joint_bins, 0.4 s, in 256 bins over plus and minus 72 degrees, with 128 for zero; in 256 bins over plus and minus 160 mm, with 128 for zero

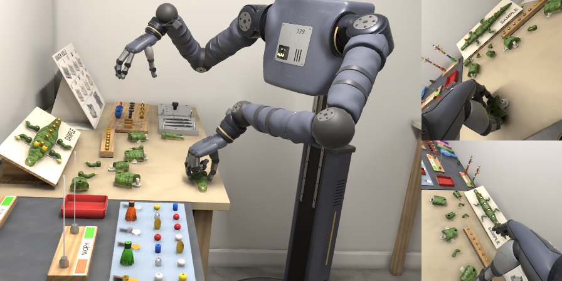R joints -3 57 22 132 57 -91 24, 420 -381 247, 0 0 -100, 100 0 0, 96, tips 15 -12 123, 21 106 124, 4 106 125, -13 107 122, -28 104 102. L joints 53 25 -97 114 14 -70 72, 398 -26 18, 0 0 -100, -87 49 0, 24, tips 15 -19 124, 15 -73 125, 6 -43 75, -10 -40 66, -22 -39 59. Torso joints 795. Base. Camera 1177 1020 527, -58 -76 -29, -81 59 9

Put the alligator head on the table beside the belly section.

128 128 128 128 128 128 128 255 128 128 128 128 128 128 128 128 128 128 128 128 128 128 128 128 128 128 128 128 128 128 15 129 116 126 130 140 125 128 129 126 128 128 125 129 127 126 128 128 128 128
